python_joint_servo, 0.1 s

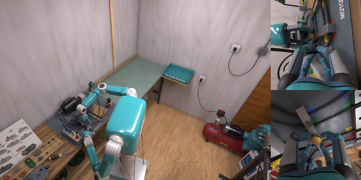R joints 82 27 -84 82 86 -77 -110, 471 -57 914, 0 0 -100, -100 -2 0, 38, tips 0 -26 123, 26 0 123, 0 26 123, -26 0 124. L joints 10 21 -37 116 -151 38 -134, 426 21 919, 59 -73 -33, -74 -33 -59, 9, tips 0 11 123, 10 0 122, 0 -11 122, -12 0 123. Torso joints 495. Base. Camera -221 782 2226, 16 -74 -65, -97 -24 4
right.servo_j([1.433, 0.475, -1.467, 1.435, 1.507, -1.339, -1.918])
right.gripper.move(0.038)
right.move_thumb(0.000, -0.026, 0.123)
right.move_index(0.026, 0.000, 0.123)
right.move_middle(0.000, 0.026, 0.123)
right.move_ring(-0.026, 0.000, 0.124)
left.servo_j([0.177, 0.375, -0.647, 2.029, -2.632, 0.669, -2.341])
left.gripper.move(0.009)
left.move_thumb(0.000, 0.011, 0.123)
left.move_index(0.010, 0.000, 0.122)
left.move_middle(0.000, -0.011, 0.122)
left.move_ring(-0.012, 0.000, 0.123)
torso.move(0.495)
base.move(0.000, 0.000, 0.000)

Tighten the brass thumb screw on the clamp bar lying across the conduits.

right.servo_j([1.430, 0.475, -1.463, 1.434, 1.507, -1.341, -2.382])
left.servo_j([0.176, 0.375, -0.647, 2.030, -2.632, 0.670, -2.341])
left.gripper.move(0.000)
left.move_thumb(0.000, 0.001, 0.117)
left.move_index(-0.003, 0.000, 0.115)
left.move_middle(0.000, 0.002, 0.115)
left.move_ring(0.003, 0.000, 0.115)
